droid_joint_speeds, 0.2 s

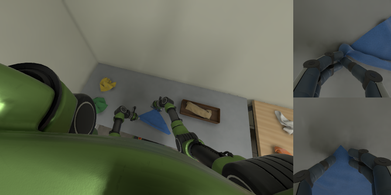R joints -27 8 58 44 -55 95, 431 28 824, 0 0 -100, 0 -100 0, 23, tips 0 -21 145, 12 20 146, -12 19 146. L joints 18 -24 89 46 -77 53, 289 189 830, 17 -7 -98, 1 -100 7, 0, tips 0 6 146, 12 -6 147, -12 -5 147. Torso joints 840. Base. Head 18 66. Camera 89 19 1823, 39 13 -91, 30 -95 0

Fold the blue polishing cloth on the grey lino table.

[0.00, 0.01, -0.03, 0.01, 0.01, -0.01, 0.81, 0.000, 0.000, 0.000, 0.000, 0.000, 0.000, 0.000, 0.000, 0.000, 0.00, 0.00, 0.00, 0.00, 0.00, 0.00, 1.00, 0.000, 0.000, 0.000, 0.000, 0.000, 0.000, 0.000, 0.000, 0.000, 0.000, 0.000, 0.000, 0.00, 0.00, 0.00]
